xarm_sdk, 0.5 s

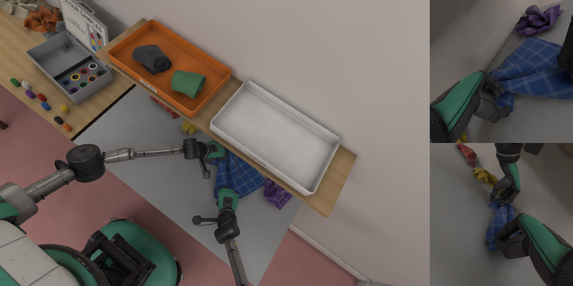R 538 -187 39, 18 8 -98, 87 45 20, 0, tips 17 45 122, 22 57 126, 5 53 125, -13 48 121, -28 50 109. L 650 -73 39, 1 -2 -100, -87 50 -2, 30, tips 15 -25 124, 21 -70 125, 4 -69 125, -13 -70 122, -27 -72 110. Base. Camera 322 -179 978, 38 15 -91, 58 -81 11
right.set_servo_cartesian([538.5, -186.5, 39.0, 168.5, 0.5, 117.5])
right.set_gripper_position(0)
right.move_thumb(16.8, 44.8, 121.9)
right.move_index(21.9, 56.9, 126.3)
right.move_middle(5.3, 53.3, 125.2)
right.move_ring(-12.6, 47.6, 121.4)
right.move_little(-27.9, 49.7, 108.7)
left.set_servo_cartesian([649.8, -72.8, 39.3, -178.8, -0.7, -119.7])
left.set_gripper_position(264)
left.move_thumb(14.7, -24.7, 124.2)
left.move_index(20.8, -69.5, 125.4)
left.move_middle(3.8, -69.4, 125.0)
left.move_ring(-12.6, -70.0, 121.9)
left.move_little(-27.1, -71.7, 109.5)
base.move(0.0, 0.0, 0.0)

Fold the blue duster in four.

right.set_servo_cartesian([538.3, -186.3, 39.2, 168.5, 0.4, 117.5])
right.move_thumb(21.4, 79.0, 100.3)
right.move_index(19.5, 30.6, 113.1)
right.move_middle(5.1, 41.6, 119.0)
right.move_ring(-12.6, 47.5, 121.4)
left.set_servo_cartesian([654.0, -73.9, 23.9, -179.1, -0.5, -119.2])
left.set_gripper_position(265)
left.move_thumb(14.6, -24.3, 124.9)
left.move_index(21.5, -70.2, 125.3)
left.move_middle(3.7, -69.5, 124.9)
left.move_ring(-12.7, -70.0, 121.9)
left.move_little(-27.0, -71.9, 109.5)
base.move(0.0, -0.1, 0.0)
